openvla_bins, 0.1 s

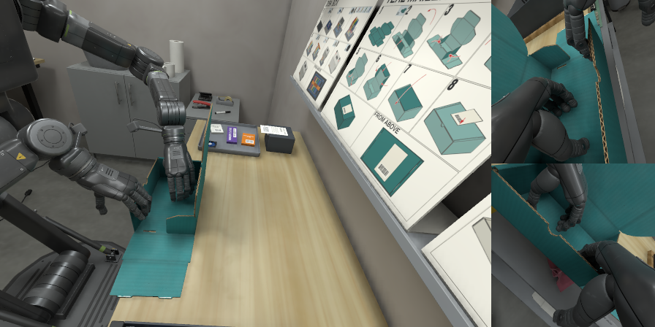R -298 112 564, -15 83 53, 97 0 26, 76, tips 15 2 124, 21 94 125, 4 92 125, -12 93 121, -28 93 108. L -212 78 680, -14 83 54, -39 -55 74, 50, tips 15 -14 124, 21 -80 125, 5 -79 125, -12 -79 122, -27 -82 109. Base. Camera 1303, 13 -83 -55

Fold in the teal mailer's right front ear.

138 132 123 133 125 128 198 128 128 128 128 128 128 128 128 128 128 128 128 128 128 128 128 128 128 128 128 128 146 128 128 128 128 128 128 128 128 128 128 128 128 128 128 128 128 128 128
